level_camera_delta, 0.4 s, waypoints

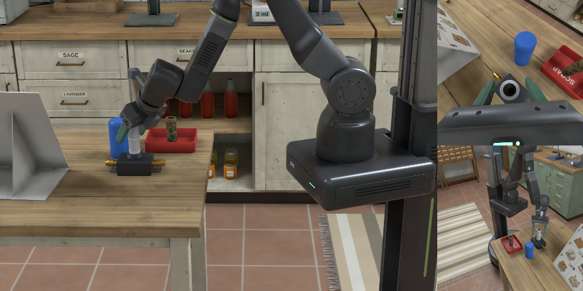R -241 694 1758, -44 80 41, 68 0 74, 62. Camera 798, -1 38 92, 100 2 0

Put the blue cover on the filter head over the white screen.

R503452502498498496523
